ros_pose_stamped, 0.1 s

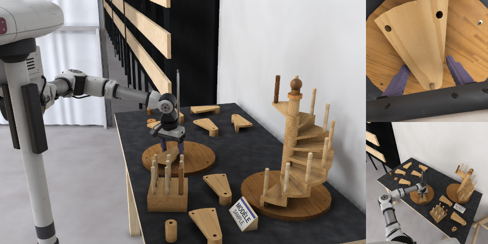R 765 -204 50, 16 -1 -99, 8 100 0, 72. Base. Camera -509 -901 746, 83 42 -36, 45 -89 0
pose: {position: {x: 0.7649, y: -0.2041, z: 0.0502}, orientation: {x: 0.042, y: 0.996, z: -0.003, w: 0.079}}
gripper: {position: 0.0720}
base: {forward: 0.0000, left: 0.0000, turn_left: 0.000}

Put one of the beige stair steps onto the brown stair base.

pose: {position: {x: 0.7639, y: -0.2040, z: 0.0547}, orientation: {x: 0.042, y: 0.996, z: -0.003, w: 0.079}}
base: {forward: 0.0000, left: 0.0001, turn_left: 0.000}
